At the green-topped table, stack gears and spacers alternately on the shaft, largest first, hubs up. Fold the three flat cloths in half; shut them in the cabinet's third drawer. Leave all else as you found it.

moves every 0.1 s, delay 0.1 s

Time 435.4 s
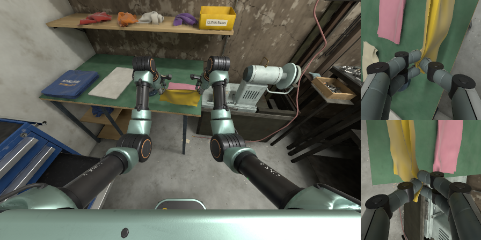C552 R529611394483585549505451587000t500493646i512503647m488505647e545602296 L477612394517585550505550413000t500507646i512493648m488493647e463602297 E500552

B494495553
B494494559
B494493563
R501499499 B493493569
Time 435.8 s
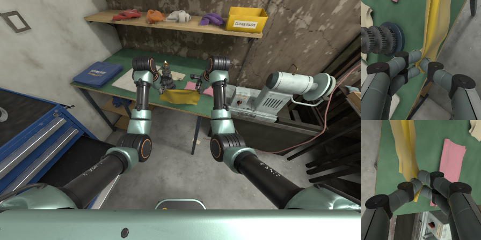C552 R529611394483585549505451587000t500493646i512503647m488505647e546601296 L477612394517585550505549413000t500507646i512493648m488493647e464602298 E500552

B493493571
B493492575
B493492577
B493492579
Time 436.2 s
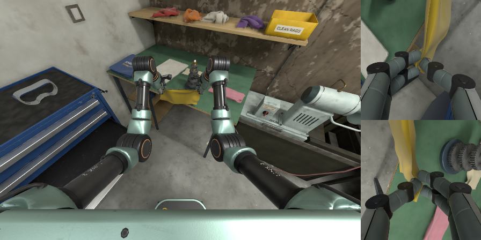C552 R530612394483585549505451587000t500493646i512503647m488505647e546601295 L477612394517585549505549413000t500506646i512493648m488493647e464602298 E500552

B492492580
B492492583
B492492582
B492491582
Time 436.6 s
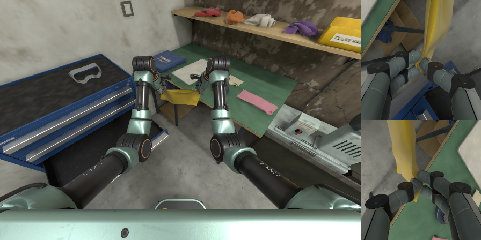C552 R530611394483585549505451587000t500493646i512503647m488505647e546601296 L477612394517585550505549413000t500506646i512493648m488493647e464602298 E500552

B492491583
B492492580
B492492578
B492492578
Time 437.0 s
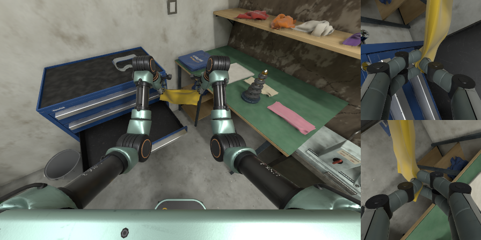C552 R529612394483585549505451587000t500493646i512503647m488505647e546601296 L477612394517585549505549413000t500506646i512493648m488493647e464602298 E500552

B493493573
B494493567
B494493566
B494494562
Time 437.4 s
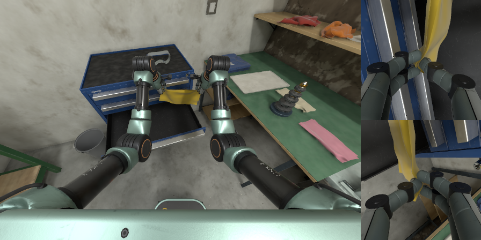C552 R530611394483585549505451587000t500493646i512503647m488505647e546601296 L477612394517585550505549413000t500506646i512493648m488493647e464602298 E500552

B494495555
B495495551
B496495544
B496496538
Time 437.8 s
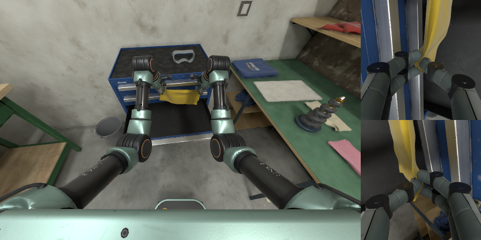C552 R530611395483585549505451587000t500493646i512503647m488505647e546601296 L477612394517585550505550413000t500506646i512493648m488493647e463602297 E500552

B497497532
B498498526
B498498518
B498499512
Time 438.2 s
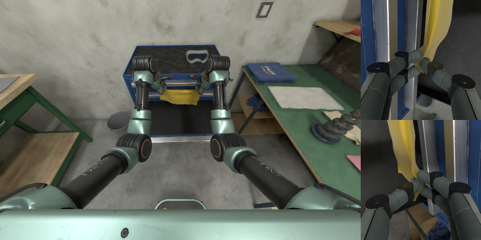C552 R529611394483585549505451587000t500493646i512503647m488505647e545601296 L477612394517585550505549413000t500506646i512493648m488493647e462602297 E500552

hold
hold
hold
hold
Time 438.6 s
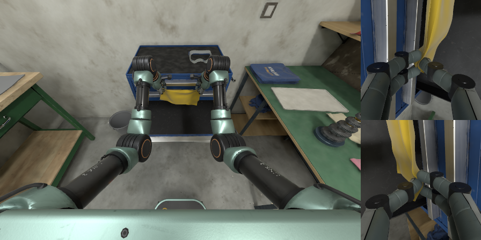C552 R529611394483585549505451587000t500493646i512503647m488505647e544601297 L477612394517585550505549413000t500506646i512493648m488493647e462602296 E500552

hold
hold
R500499499
R500499499 L500499499
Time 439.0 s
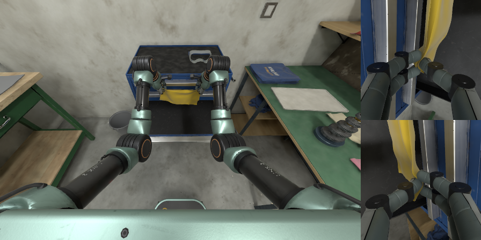C552 R529611394483585549505451587000t500493646i512503647m488505647e544601296 L477612394517585550505549413000t500506646i512493648m488493647e462602296 E500552

hold
hold
hold
hold
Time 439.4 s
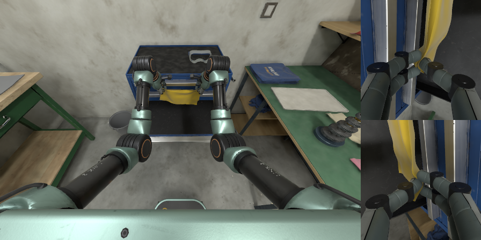C552 R529612394483585549505451587000t500493646i512503647m488505647e544601296 L477612394517585550505549413000t500506646i512493648m488493647e462601296 E500552

hold
hold
hold
hold
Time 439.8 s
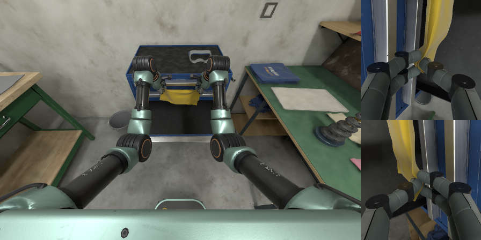C552 R529612394483585549505451587000t500493646i512503647m488505647e544601296 L477612394517585550505549413000t500506646i512493648m488493647e462601296 E500552

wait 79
R500502499 L499502499
R500506499 L499506498
R499510499501500500500 L498510498
R499513499 L498513499501500500500
R499516500501500499500 L498517500502499501500
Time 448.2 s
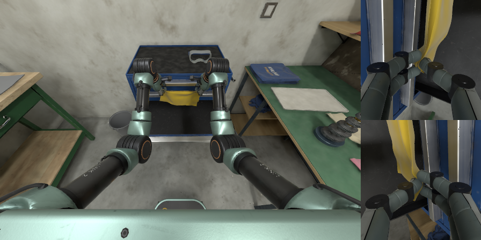C552 R529614395483585550505450587000t500493646i512503647m488505647e544603295 L477615394517585550505549413000t500506646i512493648m488493647e462603295 E500552

R499520501 L497520500
R499522501502499500500 L498522500
R500523501502499500500 L498522501501500500500
R500522502 L498522501
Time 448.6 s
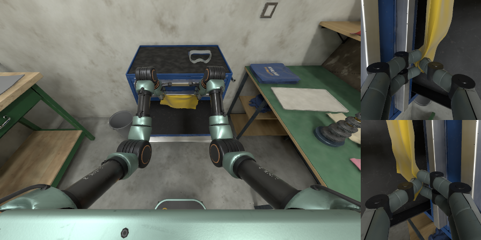C552 R528623395483584551504449586000t500493646i512503647m488505647e544606293 L476623395516585551505551414000t500506646i512493648m488493647e461606292 E500552

R500522503501500499500 L499522501501499501500
R501522504 L499522503
R501523505 L500523505
R501522506 L499522506
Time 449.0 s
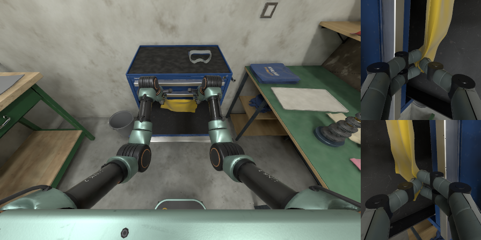C552 R528634397483584552503448585000t500493646i512503647m488505647e544608291 L476634396515584552505552415000t500506646i512493648m488493647e461609290 E500552

R501521505 L499521505
R501520502 L499520502
R501520498 L499519497
R502519491 L500519491
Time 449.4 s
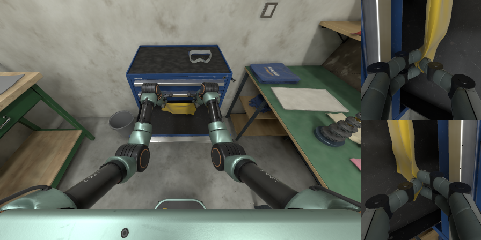C552 R528644399483584552503448585000t500493646i512503647m488505647e545609290 L476644398515584552506552415000t500506646i512493648m488493647e459610290 E500552

R502519486499500500500 L500519486
R501518484 L499517484499501499500
R501516484499500501500 L499516484498501498500
R502516483498499502500 L499516483498500498500
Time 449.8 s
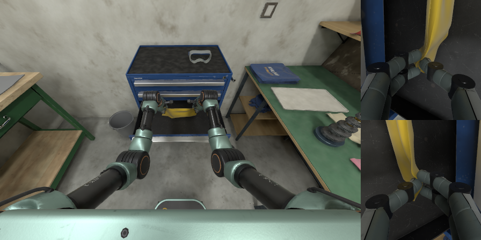C552 R528653395483584551504449586000t500493646i512503647m488505647e545613286 L476653394516584551505551414000t500506646i512493648m488493647e459614285 E500552

R502515483498499502500 L499515483498500498500
R502516482498499502500 L500515483498501498500
R501516482498499502500 L499516483498501498500
R501516484498499502500 L499516483498501498500
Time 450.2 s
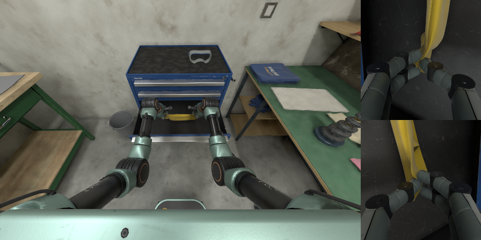C552 R528660387480585548504452587000t500493646i512503647m488505647e546618280 L476660386519585548506548413000t500506646i512493648m488493647e459619279 E500552

R502516484498499502500 L499517484498501498500
R502518485498499502500 L499517485498501498500
R501517487498500502500 L500516486499501498500
R501515489498500502500 L500515489499500498500
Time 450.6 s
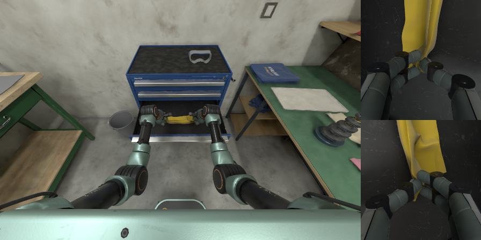C552 R528668381477586545504455589000t500493646i512503647m488505647e547622275 L476668380522586546506545411000t500506646i512493648m488493647e458622274 E500552

R501512492499499502500 L499513492498500498500
R501510494499499501500 L499510494
R501507496 L499506496
R501503498 L500503498500500499500
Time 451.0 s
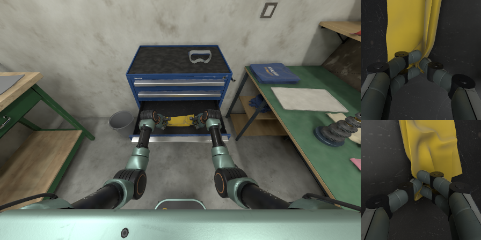C552 R528674377474587543505457590000t500493646i512503647m488505647e548623272 L476674376524587544507543410000t500506646i512493648m488493647e456624271 E500552

hold
L499499499
hold
hold
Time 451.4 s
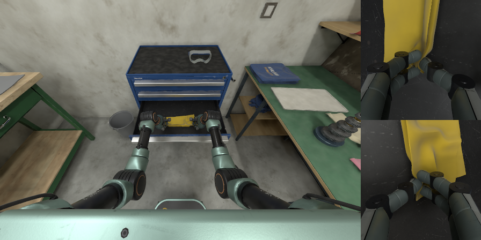C552 R528675377474587543505457590000t500493646i512503647m488505647e549623272 L476676376525586544507543410000t500506646i512493648m488493647e456624271 E500552

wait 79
R501499502 L500499502500500501500
R501499505 L499499505
R501499509501500499500 L499499509501500501500
R501499512502501498500 L499499512502500502500
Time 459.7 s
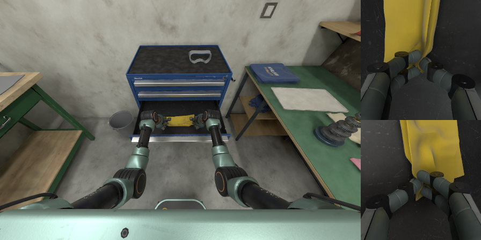C552 R529675379474586543505457590000t500493646i512503647m488505647e549623273 L476676378525586544507544410000t500506646i512493648m488493647e456623272 E500552

R501499514502501498500 L498499514502499502500
R501499515502500498500 L498499515502499502500
R501499517503500498500 L498499517502499502500
R502499517503501498500 L498499517502499502500
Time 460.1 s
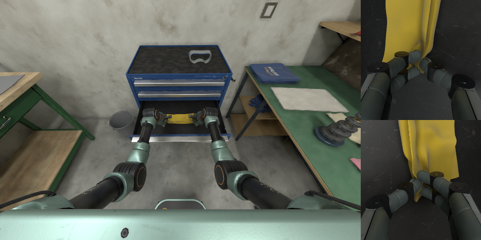C552 R529676385477586546504454589000t500493646i512503647m488505647e549620278 L475676384522586546507546412000t500506646i512493648m488493647e456621277 E500552

R502499515502501498500 L497499515502500502500
R502498513502501498500 L497499512502500502500
R502498509 L497499509
R502499506501500499500 L498499507501499502500
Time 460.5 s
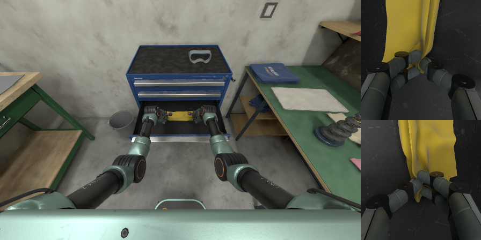C552 R529676392479585548504451587000t500493646i512503647m488505647e549615284 L475676390520585549506548413000t500506646i512493648m488493647e456617283 E500552

R503499504
hold
hold
hold
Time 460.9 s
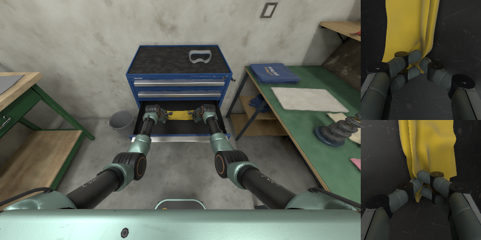C552 R529676393480585549504451587000t500493646i512503647m488505647e549614286 L475676392518585549506549413000t500506646i512493648m488493647e456615284 E500552

R502497499i500482490 L497498500t500477487i500520490
R502496499t500514492i500490494m500492495 L498496500t500486491i500512493m500509495
R502496499t500495498i500509499m500508499 L498495499t500505498i500495498m500493499
R503495499t500480500i500521499m500521500 L498495499t500520499i500481499m500481500
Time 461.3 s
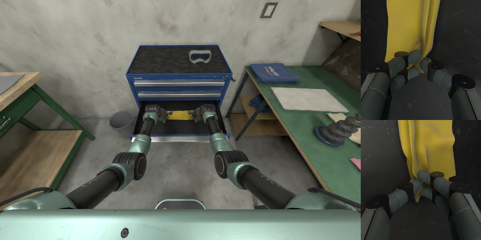C552 R529675393480585549504451587000t500493646i512504647m488505646e549614286 L475675392518585549506549413000t500507646i512493648m488493646e456615284 E500552

R502495499t500477500i500524499m500523500 L498495499t500523500i500479499m500478500
R499495499t500481501i500520500 L500495499t500520501i500482500m500483501
R499495499t500492500i500510500m500508500 L501496499t500509500i500492500m500492500
R500495499 L501495499t500502500m500498500
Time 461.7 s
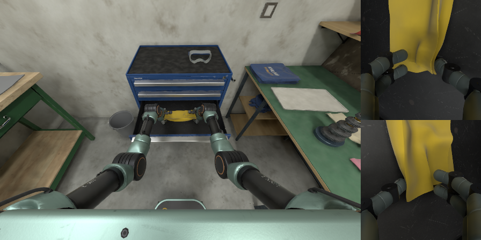C552 R529673393480585549504451587038t500471645i512527646m488527646e549614286 L474674392518585549506549413039t500529645i512473646m488473646e456615284 E500552

R500496499 L500494499
R500495498 L500495499
R500493497 L500493497
R500491495 L500491495
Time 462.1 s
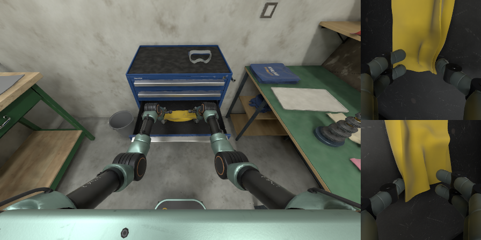C552 R529672393480585549504451587040t500470646i512528646m488528646e549614285 L475672392518585549506549413040t500529645i512472647m488472646e456615284 E500552

R500489494 L500490494
R500489494 L500489494
R500490495 L500490495
R500491496 L500492495
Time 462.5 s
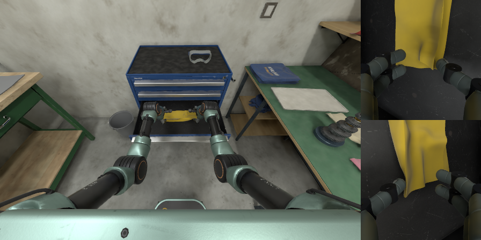C552 R529668391480585549504451587040t500470646i512528646m488528646e548616283 L475668390518585549506549413040t500529645i512472647m488472646e457617282 E500552

R500494497 L500494497
R500497498
hold
hold
hold
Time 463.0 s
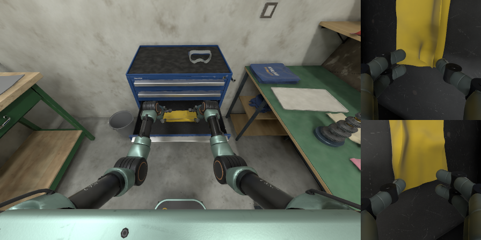C552 R529666390480585549504451587040t500470646i512528646m488528646e548617282 L475666389518585549506549413040t500529645i512472647m488472646e457618281 E500552

hold
hold
R499499500
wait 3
R500499496 L501500496
R499501494501500500500 L502502494501500499500
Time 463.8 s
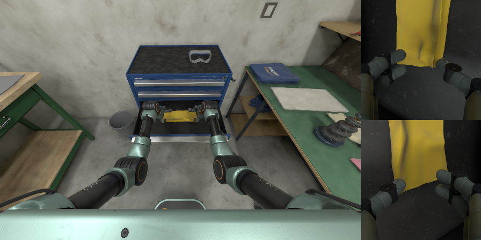C552 R529666390480585549504451587040t500470646i512528646m488528646e548617282 L475666389518585549506549413040t500529645i512472647m488472646e457618281 E500552

R497503492 L503503492
R496505491501501500500 L503505492501500499500
R497508493502501500500 L502509494502500499500
R499511495 L501512496
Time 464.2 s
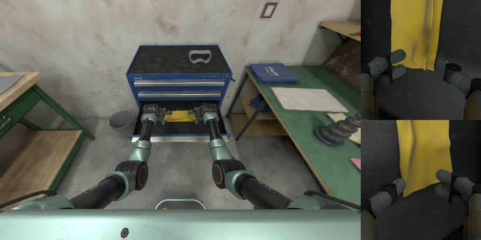C552 R528668387480584550505450586040t500470646i512528646m488528646e547619279 L476669386519584551507550414040t500529645i512472647m488472646e458620278 E500552

R499513497502500500500 L500512498502500500500
R500513500 L500510501
R500507504502500500500 L500506504502500500500
R500501508503500500500 L500501509503500500500
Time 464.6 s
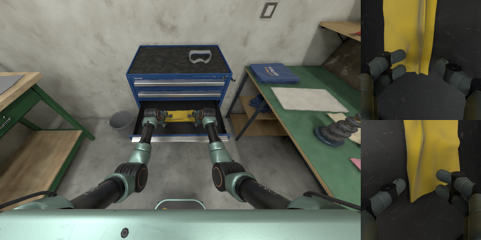C552 R528674387480583552505447585040t500470646i512528646m488528646e546620277 L476674387519583553507552415040t500529645i512472647m488472646e458621276 E500552

R500499511503501500500 L500499512504500500500
R500499514503501500500 L499499514503500500500
R500499514503500500500 L499499514503500500500
R500499513503500500500 L499499514503499500500
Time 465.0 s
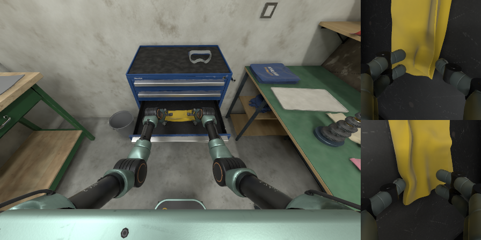C552 R528674393481580556505444582040t500471645i512528646m488528646e547618281 L476674392519580556507556418040t500529645i512472647m488472646e457619280 E500552

R500499513503500500500 L500499512502499500500
R500499513503500500500 L500499512502500500500
R500499513503500500500 L500499513503500500500
R500499513 L500499512503500500500
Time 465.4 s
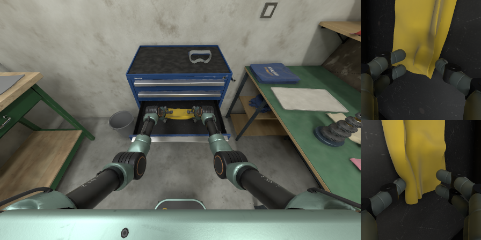C552 R527674399481578559505440580040t500471645i512528646m488528646e548614286 L476674399519578559507559420039t500528645i512472647m488472646e456615285 E500552

R500499512502500500500 L500499511502500500500
R500498510502501500500 L500499510502500500500t500501501
R500498506502501500500 L500498507t500502501
R500498504 L500498504501500500500
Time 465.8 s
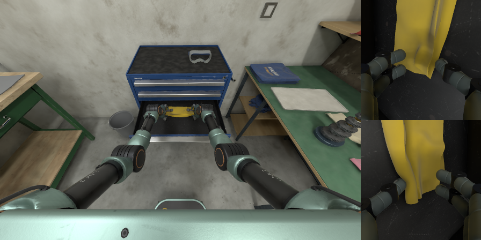C552 R528674404481577562506438578040t500471645i512528646m488528646e549609291 L476674404519576562507562422039t500528645i512472647m488472646e455610290 E500552

hold
R500499500
hold
L500500499
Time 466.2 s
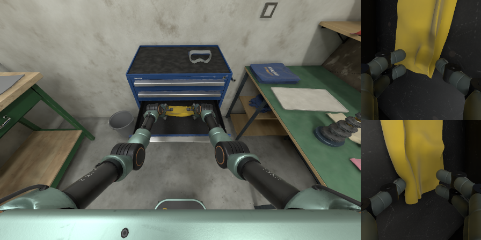C552 R528674405481576562506438578040t500471645i512528646m488528646e549608293 L476673405519576562507562422040t500529646i512472647m488472646e455609291 E500552

hold
Lt500502500
hold
R500498496 L500498496
R500497493 L500497493
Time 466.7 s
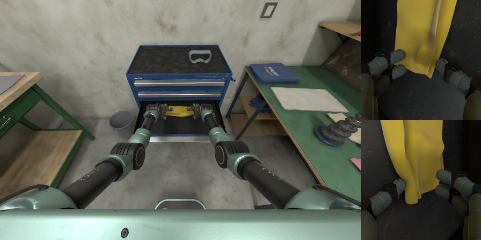C552 R528674406481576562506438578040t500471645i512528646m488528646e549608293 L476674405519576562507562422040t500529645i512472647m488472646e455609292 E500552

R500495490 L500495490
R500492487 L500493487t500501500
R501490485 L500490485t500499500
R501489484499499500500 L500488485499500500500
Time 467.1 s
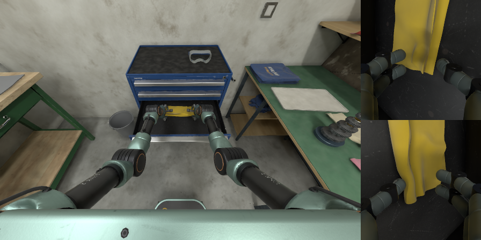C552 R528672402481576562506438578040t500471645i512528646m488528646e548613287 L476672401519576562507562422041t500530646i512472647m488472646e456614286 E500552

R502487485497499500500 L499487486497500500500
R503485486495499501500 L497486486496500500500
R504484487495499501500 L496484487495500500500
R504484488495499501500 L496483488495500500500
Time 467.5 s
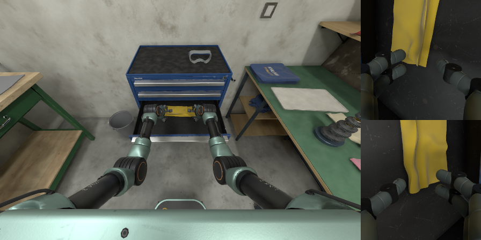C552 R528667395480578559505441581040t500471645i512528646m488528646e547617281 L475667394519578559507559420040t500529646i512472647m488472646e457618280 E500552

R504484491496499501500 L496484490496501500500
R504486494497499500500 L496486493497501499500
R504489496497500500500 L497489496497500500500
R503492497498500500500 L498492497498500500500
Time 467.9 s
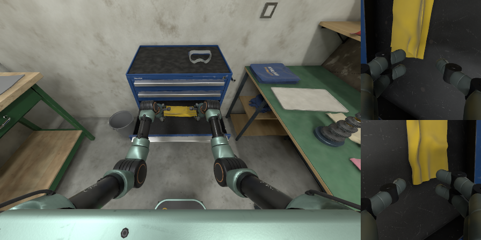C552 R530661391478582554505446584040t500471645i512528646m488528646e548618280 L473661390520582554507554416040t500529646i512472647m488472646e456619279 E500552

R501495498 L499495498
hold
hold
R500499499
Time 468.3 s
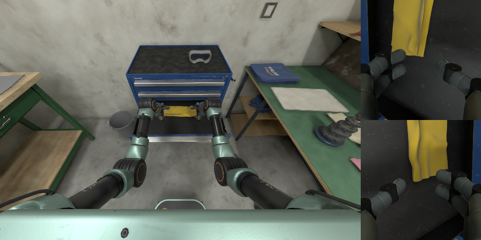C552 R531659391478583552504448585040t500471645i512528646m488528646e549618281 L473659390520583553507552415040t500529646i512472647m488472646e456619280 E500552

Rt500502500i500498500m500498500 Lt500499500
R501496497t500505499i500496500m500496500 L500496497t500494498i500504499m500504499
R502492495499500501500t500502500i500498500m500498500 L499492495t500498500i500502500m500502500
R503487492t500507498i500495499m500495499 L497487492499500499500t500493498i500505499m500505499
R504484490t500499500i500501500m500501500 L496484491t500501501i500499501m500499501
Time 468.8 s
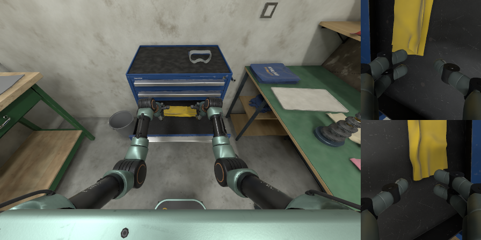C552 R531656389478583551505448585035t500474645i512526646m488525646e549618280 L472657388520583552507552415035t500526645i512474646m488474646e456619279 E500552

R504482487500500501500 L495481488499501499500i500499501m500500501
R505479485499500502500t500497501i500502501 L495478485499501498500
R506476482499500502500 L494476482499501498500
R507475479499500502500 L493475480499501498500
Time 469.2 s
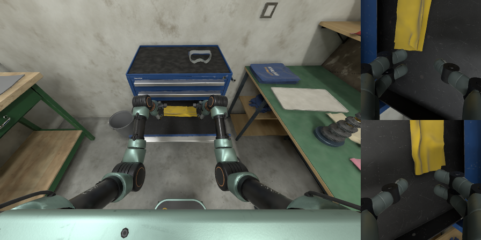C552 R533648384476583551506449586035t500473645i512526646m488526646e549620277 L470648383523583551508551414035t500526646i512474647m488474647e455621277 E500552

R507476477 L493476478499501498500
R507477476498499501500 L493477477499501499500
R507478474498499501500 L493478475499501499500
R508480474499500501500 L493480474499501499500
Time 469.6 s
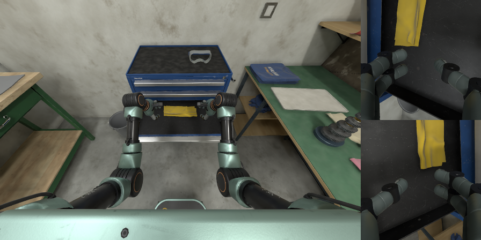C552 R536638374474583549506450587036t500473645i512526647m488526646e551623273 L467638373525583550508550414035t500527646i512474647m488474647e453623273 E500552

R507481473499500501500 L493481473499501499500
R507482472499499501500 L493482473
R506484473499499501500 L494485473498500499500
R506487476499500501500 L495487476
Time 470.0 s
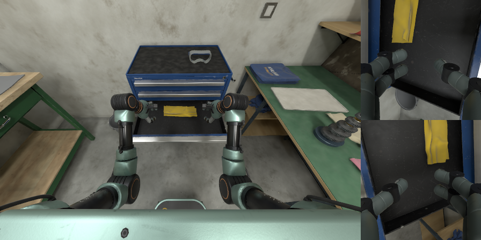C552 R540630362473583548507451587036t500473645i512526647m488526646e553626268 L464630362527583549507549413035t500527646i512473647m488474647e451626268 E500552

R505490480499500501500 L496490480
R504492482 L496492482
R503494486499500500500 L497494486499501499500
R502496490499500500500 L498496490
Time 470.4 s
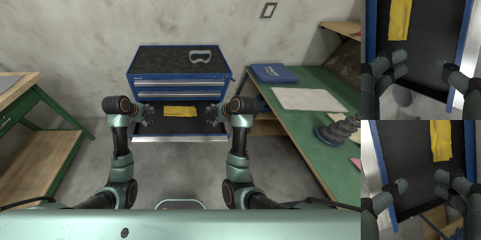C552 R542626353472583548507452588036t500473645i512526647m488526646e555628264 L462626353527583548508548412035t500527646i512474647m488474647e449628264 E500552

R501497495 L499497495
hold
hold
hold
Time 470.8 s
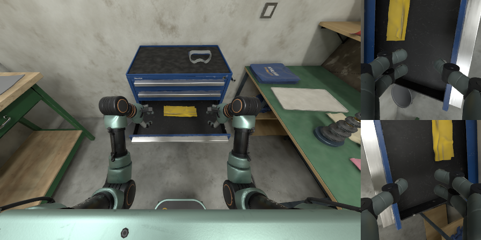C552 R542625352472584547507453588036t500473645i512526647m488526646e556628264 L462625351528584547508547412035t500527646i512473647m488474647e447628264 E500552

hold
B501500497
B503500491
B506500483
R500500500 L500500500 B509500476
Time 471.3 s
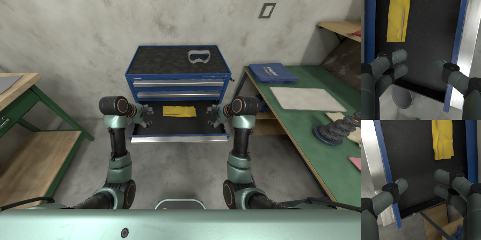C551 R542625352472584547507453588036t500473645i512526647m488526646e556628264 L462625352528583547508547412035t500527646i512474647m488474647e447628264 E500552

B511500470
B513499465
B516499458
B518499452
